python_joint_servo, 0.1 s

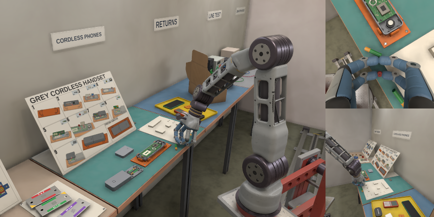R joints 84 3 133 36 45 -17, 461 -358 807, 42 -3 -91, -6 -100 1, 0, tips 18 -8 130, 18 6 130, -18 12 130, -18 -13 130. Torso joints 178. Base. Camera 1078 524 1467, -46 -79 -41, -87 50 2
arm.servo_j([1.466, 0.058, 2.323, 0.627, 0.785, -0.298])
arm.gripper.move(0.000)
arm.move_thumb(0.018, -0.008, 0.130)
arm.move_index(0.018, 0.006, 0.130)
arm.move_middle(-0.018, 0.012, 0.130)
arm.move_ring(-0.018, -0.013, 0.130)
torso.move(0.178)
base.move(0.000, 0.000, 0.000)

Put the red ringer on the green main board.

arm.servo_j([1.450, 0.030, 2.301, 0.604, 0.820, -0.241])
arm.move_thumb(0.018, -0.006, 0.129)
arm.move_index(0.018, 0.003, 0.128)
arm.move_middle(-0.018, 0.009, 0.129)
arm.move_ring(-0.018, -0.009, 0.129)
